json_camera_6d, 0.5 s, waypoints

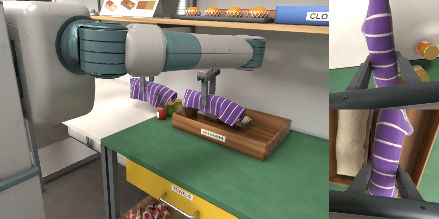R 207 -42 1198, 6 89 46, -62 39 -68, 54. L -95 -119 1379, -3 93 36, 62 -26 73, 53. Base. Camera 529, 3 -93 -36
{"right": {"position": [0.207, -0.042, 1.198], "rotation": [0.780, 0.244, -0.577, -0.623, 0.391, -0.677], "gripper": 0.054}, "left": {"position": [-0.095, -0.119, 1.379], "rotation": [-0.780, -0.246, 0.575, 0.625, -0.264, 0.734], "gripper": 0.053}, "base": [0.000, 0.000, 0.000]}

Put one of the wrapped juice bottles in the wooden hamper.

{"right": {"position": [0.207, -0.043, 1.198], "rotation": [0.780, 0.241, -0.578, -0.623, 0.391, -0.677], "gripper": 0.046}, "left": {"position": [-0.096, -0.120, 1.379], "rotation": [-0.780, -0.243, 0.576, 0.625, -0.265, 0.734], "gripper": 0.045}, "base": [0.000, -0.003, 0.000]}
